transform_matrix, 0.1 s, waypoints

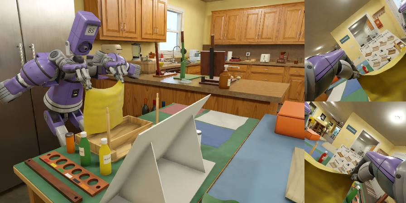R 592 -266 257, 52 0 -85, 85 0 52, 0, tips 15 40 125, 24 49 125, 7 50 126, -10 43 56. L 592 -58 256, 53 0 -85, -85 -1 -53, 0, tips 17 -40 126, 20 -51 126, 7 -45 63, -10 -43 55. Base. Camera 1345 -767 424, -60 76 -26, 79 62 1
right matrix: -0.004 0.852 0.523 0.592 1.000 0.002 0.004 -0.266 0.002 0.523 -0.852 0.257; gripper: 0.000; thumb: 0.015 0.040 0.125; index: 0.024 0.049 0.125; middle: 0.007 0.050 0.126; ring: -0.010 0.043 0.056
left matrix: 0.009 -0.848 0.529 0.592 -1.000 -0.010 0.000 -0.058 0.005 -0.529 -0.848 0.256; gripper: 0.000; thumb: 0.017 -0.040 0.126; index: 0.020 -0.051 0.126; middle: 0.007 -0.045 0.063; ring: -0.010 -0.043 0.055
base: 0.000 0.000 0.000

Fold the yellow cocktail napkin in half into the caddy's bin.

right matrix: -0.004 0.852 0.523 0.585 1.000 0.002 0.003 -0.266 0.002 0.523 -0.852 0.257; thumb: 0.016 0.055 0.120; index: 0.022 0.043 0.123; middle: 0.006 0.043 0.122
left matrix: 0.010 -0.850 0.527 0.583 -1.000 -0.011 0.002 -0.058 0.004 -0.527 -0.850 0.256; thumb: 0.016 -0.057 0.120; index: 0.019 -0.036 0.120; ring: -0.010 -0.042 0.056
base: 0.000 -0.001 0.001
